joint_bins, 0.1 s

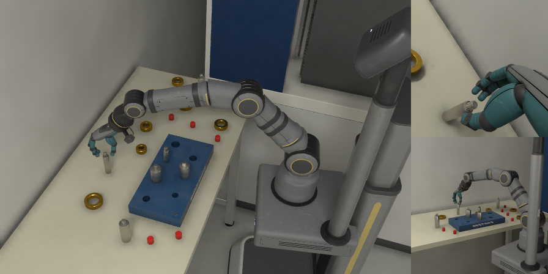R joints 3 36 10 66 -8 41 3, 656 52 89, 0 0 -100, 100 9 0, 31, tips 13 17 105, 20 61 105, 5 61 105. Torso joints 415. Base. Camera 254 1010 1118, 7 -72 -69, -99 -12 2

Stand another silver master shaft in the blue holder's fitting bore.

128 129 128 131 128 124 128 98 128 128 128 128 128 128 128 128 128 128 128 128 128
